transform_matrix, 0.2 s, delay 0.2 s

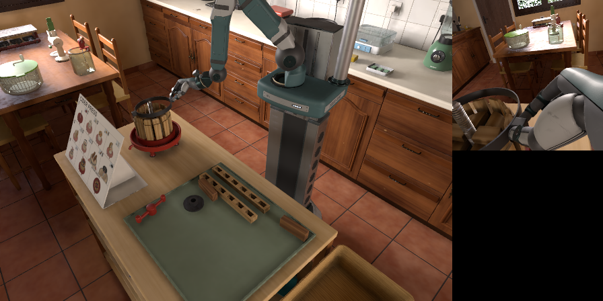R 340 -410 1026, 76 -22 -61, -28 -96 0, 2, tips 18 35 124, 16 59 125, 7 45 62. Base. Camera 1126 567 1715, -59 -50 -63, -64 77 -2
matrix: 0.591 -0.279 0.757 0.340 -0.168 -0.960 -0.222 -0.410 0.789 0.004 -0.614 1.026; gripper: 0.002; thumb: 0.018 0.035 0.124; index: 0.016 0.059 0.125; middle: 0.007 0.045 0.062
base: 0.000 0.000 0.000

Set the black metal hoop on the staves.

matrix: 0.652 -0.252 0.715 0.336 -0.156 -0.967 -0.200 -0.415 0.742 0.019 -0.670 1.028; gripper: 0.000; thumb: 0.021 0.062 0.112; index: 0.021 0.035 0.114; middle: 0.006 0.045 0.062
